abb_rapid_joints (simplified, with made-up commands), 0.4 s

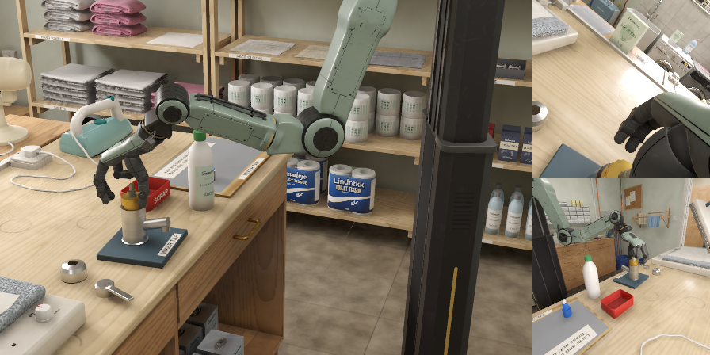R joints -14 12 99 -19 -80 30, 643 94 129, 0 0 -100, 95 -30 0, 67, tips 20 10 149, 31 96 150, 8 96 150, -14 49 79. Torso joints 803. Camera 306 1645 850, 1 -92 -40, -100 -1 1
MoveAbsJ [-14.4,12.3,99.3,-19.2,-79.7,30.0], v10, fine, tool0;
g_MoveTo 67.2;
Set_thumb [20.0,9.6,148.9];
Set_index [30.7,96.0,149.5];
Set_middle [8.0,95.8,149.7];
Set_ring [-13.8,48.8,79.1];
Set_torso [802.9];

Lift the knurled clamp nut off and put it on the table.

MoveAbsJ [-14.3,9.8,102.8,-19.0,-80.8,29.5], v60, fine, tool0;
g_MoveTo 60.3;
Set_thumb [19.2,16.8,148.9];
Set_index [30.7,96.6,149.5];
Set_middle [8.0,95.7,149.7];
Set_ring [-13.8,48.8,79.2];
